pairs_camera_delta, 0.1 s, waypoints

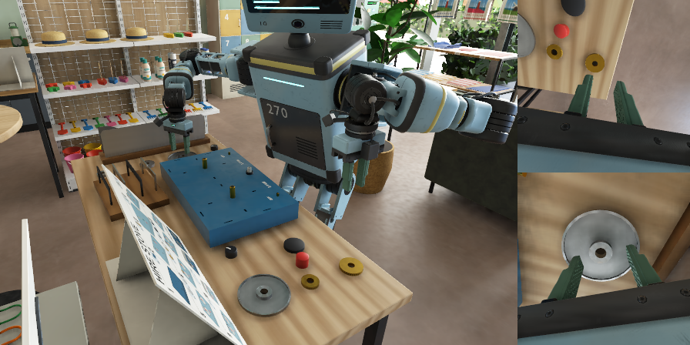R -313 -95 1423, -1 89 46, -86 -24 45, 60. L 220 24 824, 1 89 46, 87 -23 43, 30. Base. Camera 614, 0 -89 -46

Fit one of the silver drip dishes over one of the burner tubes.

R: position x=+1 y=+3 z=+1 rotation rx=-0.1 ry=+0.0 rz=+0.3 | L: position x=+0 y=-1 z=+0 rotation rx=+0.1 ry=+0.2 rz=+0.5 | base forward=+0 left=+0 turn_left=+0.0
